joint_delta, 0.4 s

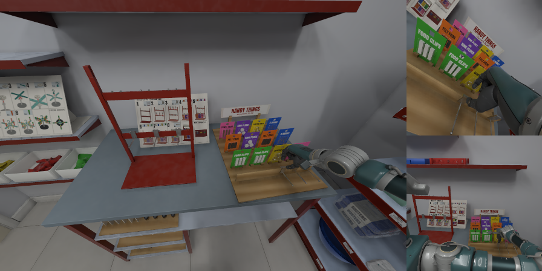R joints 84 101 -96 113 68 -31 24, 469 -443 102, 21 0 -98, 98 1 21, 14, tips 16 26 124, 15 68 125, 7 43 74, -10 40 66, -22 39 60. Torso joints 697. Base. Camera 136 -20 571, 77 -12 -62, -16 -99 0

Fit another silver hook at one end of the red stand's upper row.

R497497490498485510512499t500500500i500500500m499500499r500500500l500500500 B500500500
